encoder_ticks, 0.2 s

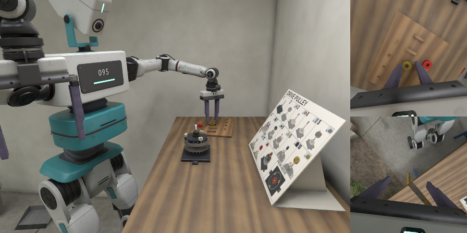R joints 137 76 -107 121 -64 109 -106, 320 -339 1101, 0 0 -100, 44 90 0, 128. L joints 71 94 -82 92 -88 79 -43, 342 580 872, 0 -1 -100, -65 -76 1, 47. Torso joints 362. Camera 765 -570 1273, -48 83 -30, 87 49 -5
3612,2908,833,3423,1318,3288,843,128,2855,3118,1110,3093,1042,2943,1564,47,362

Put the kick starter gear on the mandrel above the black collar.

3612,2907,833,3423,1318,3288,843,128,2849,3118,1107,3073,1043,2933,1544,47,362
